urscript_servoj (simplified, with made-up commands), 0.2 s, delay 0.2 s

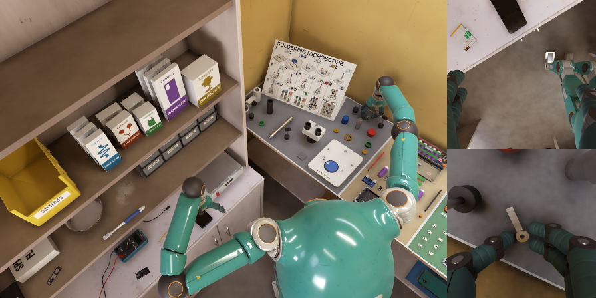R joints 98 58 -93 29 -69 80 103, 632 -480 17, 1 1 -100, 38 93 1, 16, tips 0 -17 145, 12 16 147, -12 16 147. L joints 124 138 -81 138 -63 104 -62, 223 421 205, 0 0 -100, 0 -100 0, 126, tips 0 75 145, 12 -74 147, -12 -74 147. Torso joints 430. Base. Camera -253 332 1350, 55 -3 -84, -19 -98 -9
right: servoj([1.7161, 1.0183, -1.6148, 0.5134, -1.2005, 1.3926, 1.7920])
right: rq_move(222)
right: set_thumb([0.000, -0.017, 0.145])
right: set_index([0.012, 0.016, 0.147])
right: set_middle([-0.012, 0.016, 0.147])
left: servoj([2.1729, 2.4168, -1.4060, 2.4032, -1.0972, 1.8120, -1.0752])
left: rq_move(0)
left: set_thumb([0.000, 0.075, 0.145])
left: set_index([0.012, -0.074, 0.147])
left: set_middle([-0.012, -0.074, 0.147])
set_torso([0.430])
set_base([0.000, 0.000, 0.0000])

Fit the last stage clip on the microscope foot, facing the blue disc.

right: servoj([1.7127, 0.9939, -1.6138, 0.4666, -1.1971, 1.4072, 1.7706])
right: rq_move(231)
right: set_thumb([0.000, -0.014, 0.145])
right: set_index([0.012, 0.012, 0.147])
right: set_middle([-0.012, 0.012, 0.147])
left: servoj([2.1731, 2.4140, -1.4041, 2.4023, -1.0959, 1.8127, -1.0730])
